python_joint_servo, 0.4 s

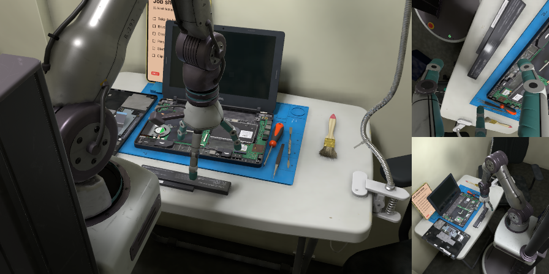R joints 20 39 129 12 -20, 333 -99 98, 0 0 -100, 100 0 0, 119, tips 0 -69 123, 60 35 123, -60 34 123. Torso joints 597. Camera -319 -308 681, 75 23 -62, 29 -96 -2
arm.servo_j([0.350, 0.673, 2.256, 0.208, -0.345])
arm.gripper.move(0.119)
arm.move_thumb(0.000, -0.069, 0.123)
arm.move_index(0.060, 0.035, 0.123)
arm.move_middle(-0.060, 0.034, 0.123)
torso.move(0.597)

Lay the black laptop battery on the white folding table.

arm.servo_j([0.349, 0.678, 2.253, 0.207, -0.345])
arm.move_middle(-0.059, 0.034, 0.123)
